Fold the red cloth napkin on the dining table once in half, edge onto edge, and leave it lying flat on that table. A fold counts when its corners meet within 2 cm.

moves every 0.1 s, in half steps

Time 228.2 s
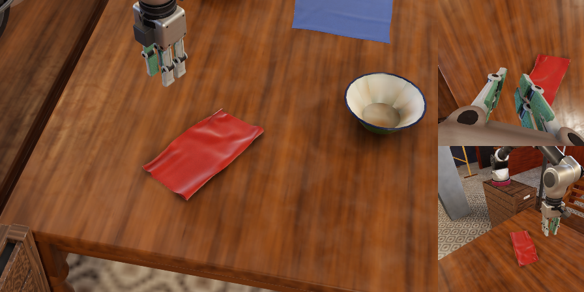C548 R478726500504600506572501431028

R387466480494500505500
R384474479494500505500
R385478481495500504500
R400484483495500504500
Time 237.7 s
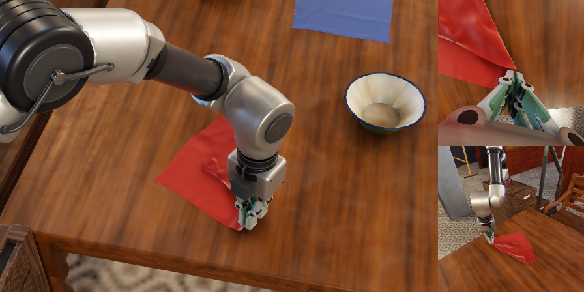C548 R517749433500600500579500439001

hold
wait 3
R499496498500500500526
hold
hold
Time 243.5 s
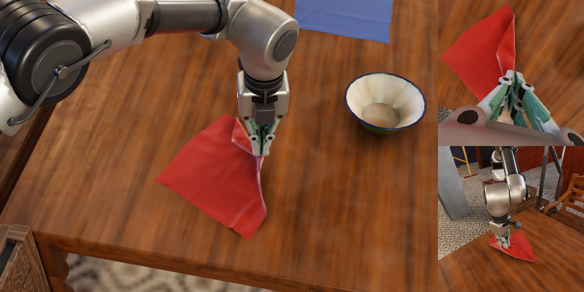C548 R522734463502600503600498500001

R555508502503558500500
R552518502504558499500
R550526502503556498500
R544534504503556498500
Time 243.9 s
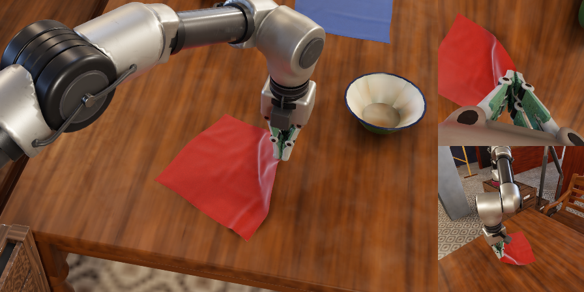C548 R533739463504600503592498460001

R538542503503554498500
R528542500502542499500
R520538499502526499500
R510520500502512499500
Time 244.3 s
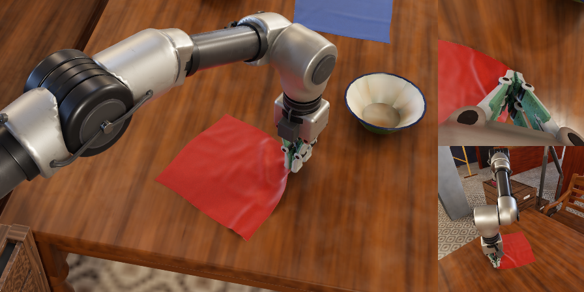C548 R539748464505600503578498438001

hold
hold
R497496500
R496494501
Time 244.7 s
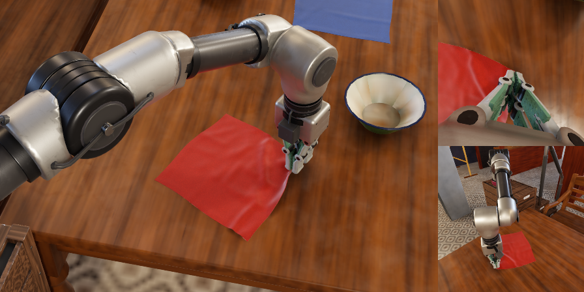C548 R539748464505600503578498437001

R488482507
R478464517
R465448527498500501500
R456440538
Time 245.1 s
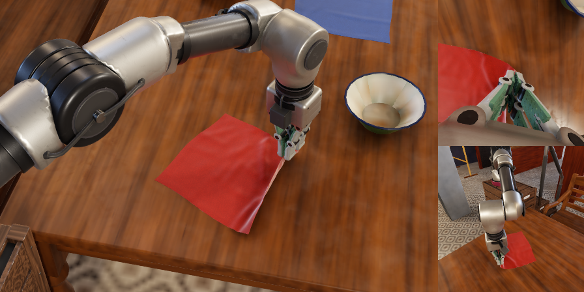C548 R534741468505600503578498437001

R448438544500498503500
R443446547498498504500
R437464550498498504500
R433486553498498504500
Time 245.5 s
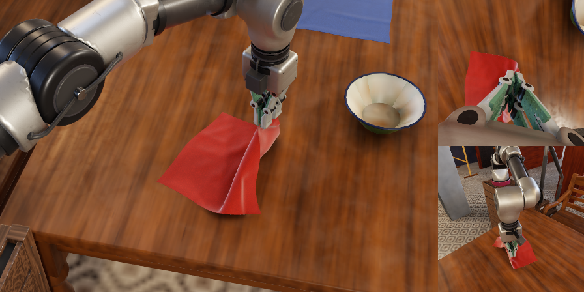C548 R523733478503600502579499438001

R431512552
R437530550498500504500
R439546546
R445552541500498503500
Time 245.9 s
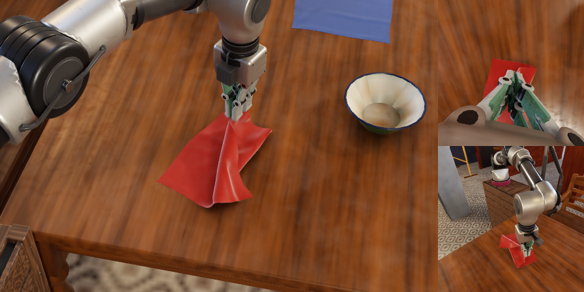C548 R510740489501600500579499439001

R452550536500498503500
R461544528
R469534522
R477524516
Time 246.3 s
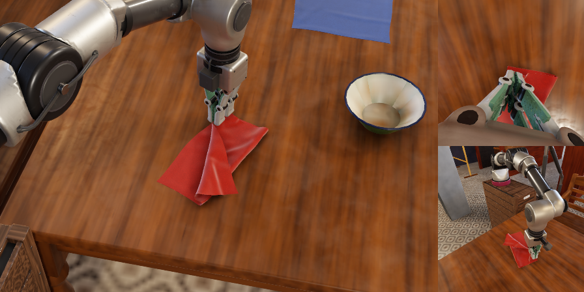C548 R503749494500600500580500440001

R486512508
hold
hold
hold
R498496497500500500528
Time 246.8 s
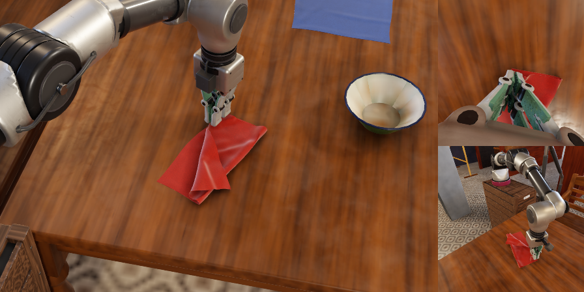C548 R502750495500600500580500440001

hold
hold
hold
hold
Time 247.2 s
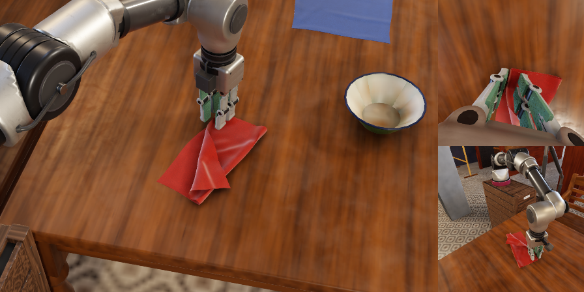C548 R502750495500600500580500440023

hold
R497496500
R489496506
R480494513
R474496518
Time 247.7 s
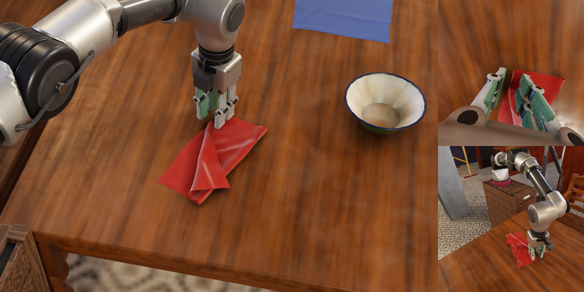C548 R501750496500600500580500440030

R475500517
R477502513
R483496508
R490476497502500499500
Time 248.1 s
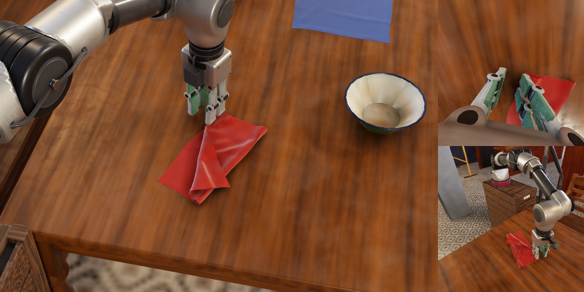C548 R496751499500600500580500440030

R498454484
R504438456501498502500
R509438427502496503500
R513450403502494503500
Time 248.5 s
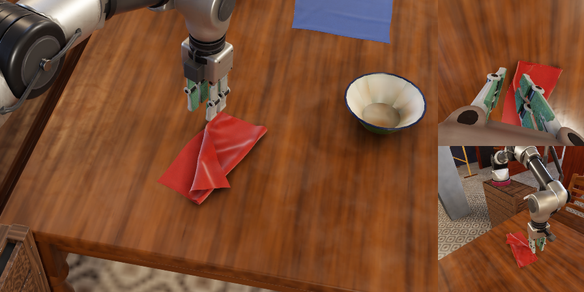C548 R497741491499600501580501441030

R512468393502494503500
R514488389501494504500
R514498389501494504500
R514510389501494504500
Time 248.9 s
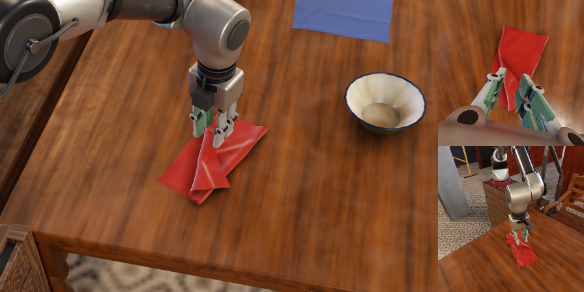C548 R500738470496600503583505445030

R514520395501496504500
R511524414500496503500
R506520439
R501512469
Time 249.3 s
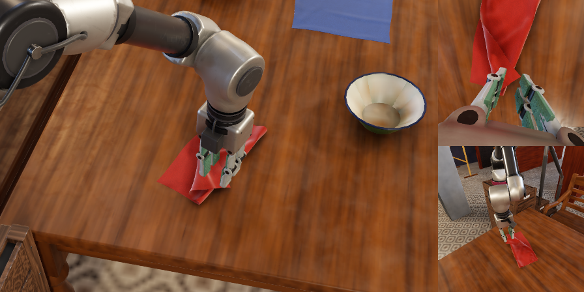C548 R503743452494600504584507447030

hold
hold
R499496498500500500500
hold
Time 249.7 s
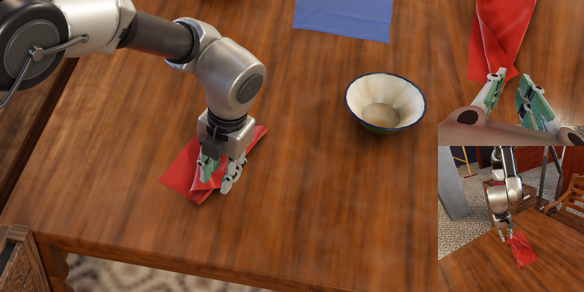C548 R503743451494600504584507447030

hold
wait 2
R500512497
R502524496
R502528496
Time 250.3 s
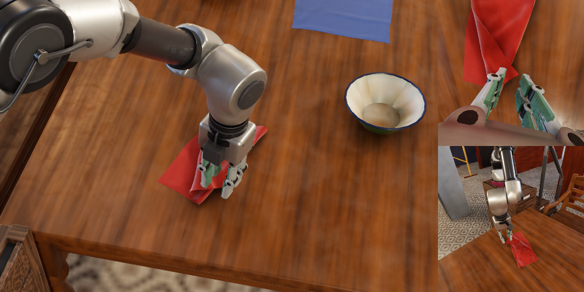C548 R504747450494600504584507447030

R502518496
R505512493
R508508491
R508508491
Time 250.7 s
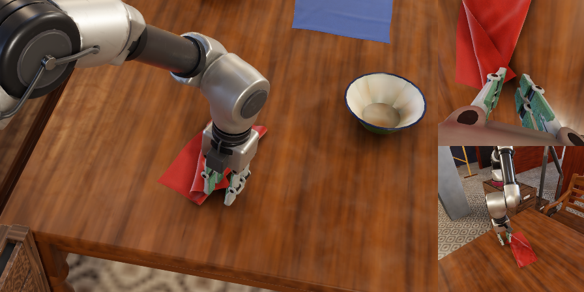C548 R505750449494600504584507447030

R507506492
R503508495
R502508496
hold
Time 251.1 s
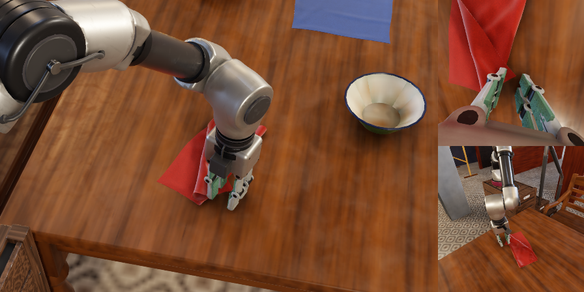C548 R506752448494600504584507447029

hold
hold
R496502498500500500470
R496504498
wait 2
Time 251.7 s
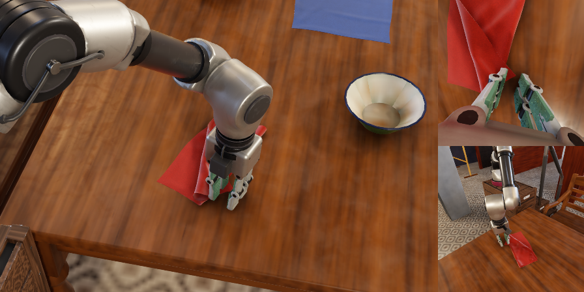C548 R507752448494600503584506447016

hold
hold
hold
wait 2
R497498500497500492500
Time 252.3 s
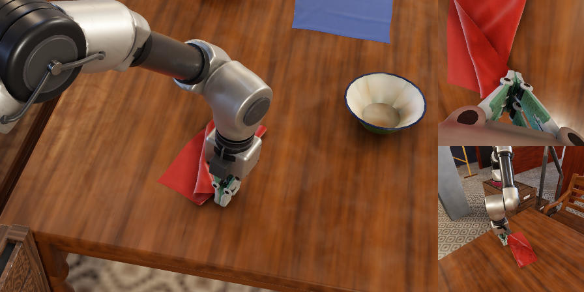C548 R506753448494600504584507447000

R497500500492500486500
R502500499493500488500
R511500494
R517500492
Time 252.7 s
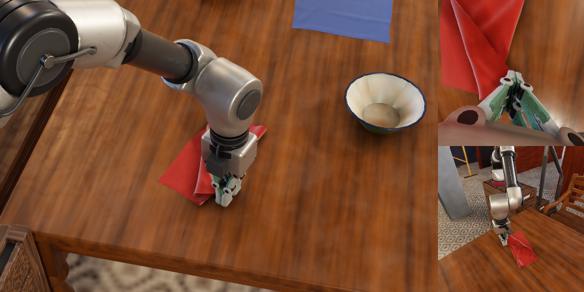C548 R507753448501600500585500447000

R518498491
R511492491
R503482495
R496470501
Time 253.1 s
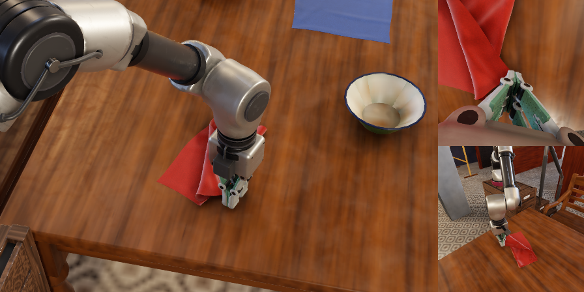C548 R510752447501600500585500447000

R493462501
R493472501
hold
hold
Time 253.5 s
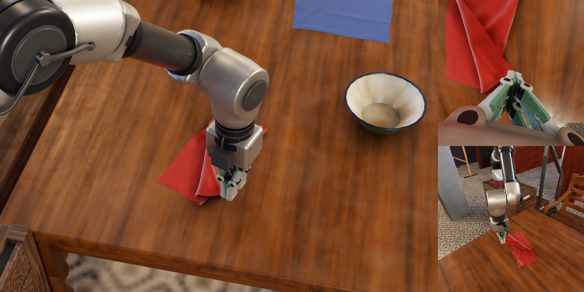C548 R509747447501600500585499447000

hold
R499496498
R499496498500498500528
R499494498500486500500
R499492498500470500500
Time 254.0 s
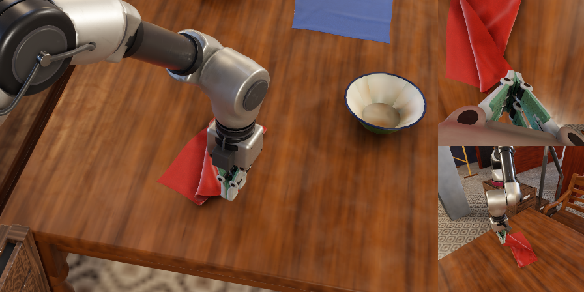C548 R509747447501600500588499452000

R500490500500454500500
R501492502500444500500
R500496503500440500500
R498502501500438500500
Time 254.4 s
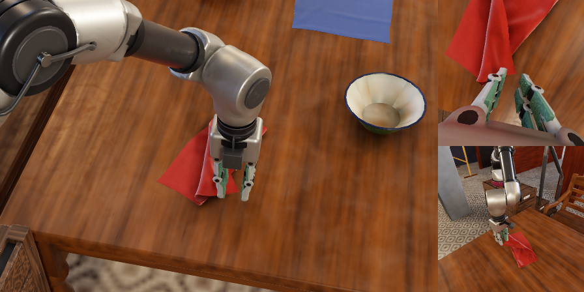C548 R509747448500600500599500490028

R500504500502438499500
R500506500502440499500
R499506498500448500500
R497506500499458498500
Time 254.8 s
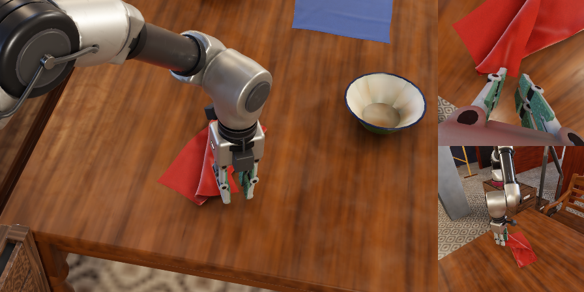C548 R510748448500600500596500529028

R499510498500474500500
R497516500
R499518498
R499514498
